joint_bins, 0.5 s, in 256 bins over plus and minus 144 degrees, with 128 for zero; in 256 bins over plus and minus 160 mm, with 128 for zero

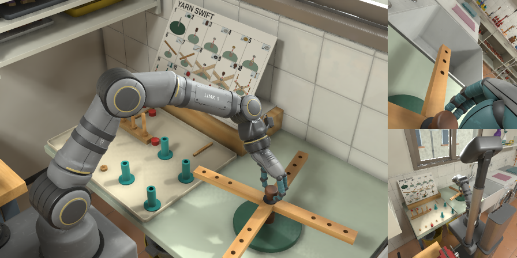R joints 2 34 -22 86 -29 59 96, 489 -248 134, 0 0 -100, -19 -98 0, 37, tips 14 14 105, 18 64 106, 4 63 105. Torso joints 579. Base. Camera -265 -717 991, 57 55 -61, 70 -72 0

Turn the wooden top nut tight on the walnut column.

153 119 148 140 140 102 72 137 127 128 128 127 126 128 128 128 128 128 128 128 128
